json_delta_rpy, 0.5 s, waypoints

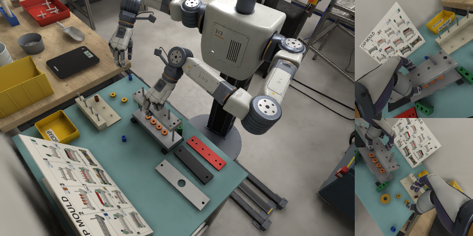R 420 -306 1063, 1 0 -100, 97 26 0, 40, tips 15 19 124, 24 74 126, 6 75 125, -10 40 66, -21 39 59. L 498 -76 1007, 0 1 -100, -98 18 1, 50, tips 16 -15 124, 24 -80 125, 7 -80 125, -10 -43 56, -22 -42 51. Base. Camera 932 324 1709, -50 -34 -79, -61 79 5

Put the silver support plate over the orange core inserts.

{"right": {"position": {"x": -0.6, "y": 0.2, "z": 0.4}, "thumb": {"thumb_x": -0.2, "thumb_y": 0.1, "thumb_z": -0.2}, "middle": {"middle_x": 0.0, "middle_y": 0.6, "middle_z": 0.0}, "ring": {"ring_x": 0.0, "ring_y": -0.1, "ring_z": 0.0}, "little": {"little_x": 0.9, "little_y": 0.1, "little_z": -0.2}}, "left": {"position": {"x": -0.7, "y": -0.5, "z": -11.1}, "grip": 0.37, "thumb": {"thumb_x": 2.1, "thumb_y": -29.0, "thumb_z": -7.0}, "index": {"index_x": -1.4, "index_y": 15.6, "index_z": -2.3}, "middle": {"middle_x": -1.1, "middle_y": 14.4, "middle_z": -3.4}, "ring": {"ring_x": -0.2, "ring_y": 0.2, "ring_z": -0.1}, "little": {"little_x": 0.5, "little_y": 0.4, "little_z": 0.3}}, "base": {"forward": 0.0, "left": 0.2, "turn_left": 0.0}}
